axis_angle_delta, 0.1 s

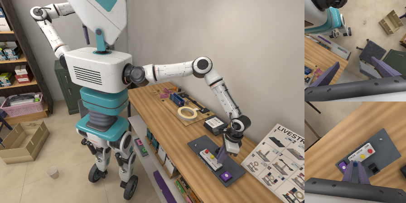R -12 -747 81, 0 0 -100, 100 8 0, 17. L 339 282 472, 0 0 -100, 0 100 0, 128. Base. Camera -559 -526 720, 79 27 -56, 36 -93 6

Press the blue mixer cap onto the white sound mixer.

right position: 0.0 -0.1 -0.6; gripper: 0.9
base: 0.0 0.0 0.0
